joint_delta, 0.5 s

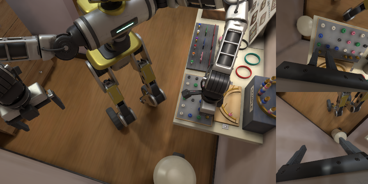R joints 36 116 -8 120 -56 104 -156, 252 -392 271, 0 0 -100, 0 100 0, 110. L joints 107 23 -117 87 -72 72 -83, 484 98 71, 0 0 -100, -63 78 0, 23. Torso joints 354. Base. Camera 627 -238 812, -43 20 -88, 56 82 -9

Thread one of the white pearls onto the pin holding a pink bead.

R499500502499501501500500 L488431496571475452637500 B500500500
